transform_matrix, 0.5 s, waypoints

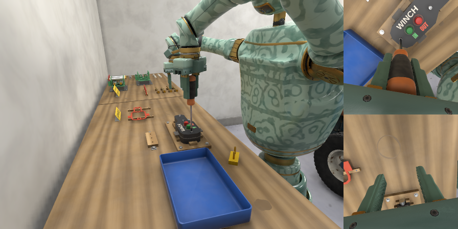R 400 -314 149, 0 0 -100, -100 -2 0, 50. L 426 36 197, 0 0 -100, -86 -51 0, 29. Base. Camera 611 670 375, -17 -92 -35, -98 20 -5
right matrix: 0.017 -1.000 -0.001 0.400 -1.000 -0.017 0.003 -0.314 -0.003 0.001 -1.000 0.149; gripper: 0.050
left matrix: 0.505 -0.863 0.004 0.426 -0.863 -0.505 0.003 0.036 -0.001 -0.005 -1.000 0.197; gripper: 0.029
base: 0.000 0.000 0.000

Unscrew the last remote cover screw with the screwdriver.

right matrix: 0.016 -1.000 0.001 0.400 -1.000 -0.016 0.002 -0.314 -0.002 -0.001 -1.000 0.149
left matrix: 0.991 0.135 -0.003 0.426 0.135 -0.991 0.000 0.037 -0.003 0.000 -1.000 0.198; gripper: 0.000
